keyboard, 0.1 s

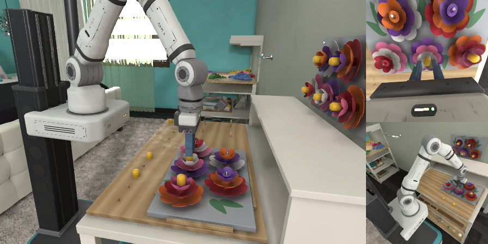R 23 286 602, 0 100 0, -20 0 -98, 25. Base. Camera 1148, 0 32 95, 100 -1 0

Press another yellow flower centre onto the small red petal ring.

> a18 r2
